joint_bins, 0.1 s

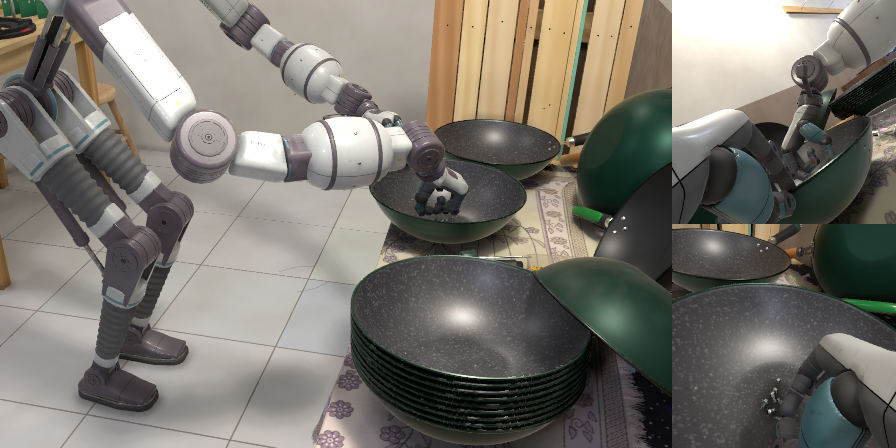R joints 71 15 -49 67 55 -56 4, 808 48 592, -26 21 -94, 84 54 -11, 0, tips 24 45 133, 27 68 135, 9 54 86. L joints 42 51 -41 97 -22 13 66, 699 195 656, 49 -46 -74, -54 51 -67, 0, tips 22 -55 151, 30 -72 154, 6 -73 154. Torso joints 393. Base. Camera 923 -1478 1347, -20 87 -46, 97 23 2

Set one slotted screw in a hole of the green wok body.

131 128 124 129 131 119 119 0 128 128 128 128 128 128 128 128 128 128 128 128 128 128 128 128 0 128 128 128 128 128 128 128 128 128 128 128 128 128
